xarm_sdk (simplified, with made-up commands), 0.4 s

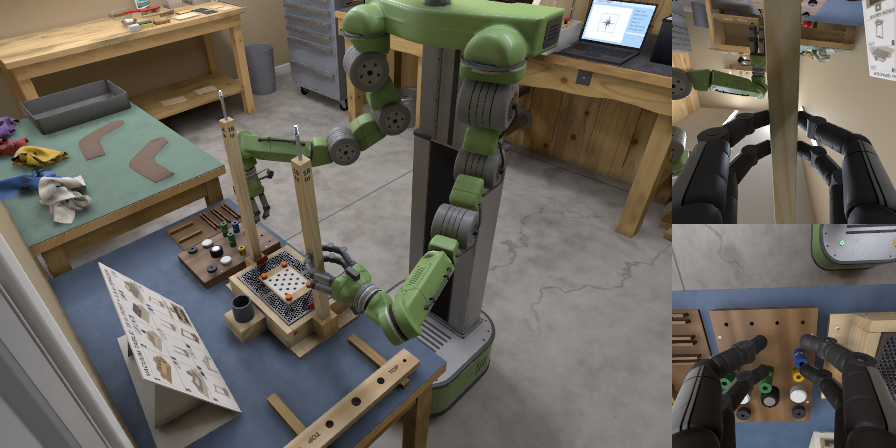R 405 -399 789, 0 0 -100, 1 100 0, 33, tips 19 -25 147, 18 25 146, -18 25 147, -18 -25 147. L 515 77 959, 2 -100 7, 100 2 -6, 21, tips 19 18 146, 18 -19 146, -18 -18 146, -18 19 146. Base. Camera 990 748 1663, -50 -63 -60, -75 66 -6
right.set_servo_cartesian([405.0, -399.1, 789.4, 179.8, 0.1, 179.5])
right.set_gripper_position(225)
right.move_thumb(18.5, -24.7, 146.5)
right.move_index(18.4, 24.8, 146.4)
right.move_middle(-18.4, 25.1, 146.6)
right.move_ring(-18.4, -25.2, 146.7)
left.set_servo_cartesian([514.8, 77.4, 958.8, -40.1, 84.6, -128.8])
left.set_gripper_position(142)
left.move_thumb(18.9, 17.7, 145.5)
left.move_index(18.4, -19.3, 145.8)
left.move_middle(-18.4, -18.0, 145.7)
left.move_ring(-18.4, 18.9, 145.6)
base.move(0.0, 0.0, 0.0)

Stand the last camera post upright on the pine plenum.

right.set_servo_cartesian([405.2, -399.0, 789.5, 179.8, 0.1, 179.5])
right.set_gripper_position(226)
right.move_index(18.4, 24.9, 146.4)
right.move_middle(-18.4, 24.7, 146.6)
right.move_ring(-18.4, -25.3, 146.6)
left.set_servo_cartesian([495.2, 58.4, 955.9, 70.0, 89.0, -18.8])
left.set_gripper_position(42)
left.move_thumb(18.5, -11.0, 130.2)
left.move_index(18.4, 23.2, 119.6)
left.move_middle(-17.4, 24.0, 119.7)
left.move_ring(-17.4, -23.1, 119.6)
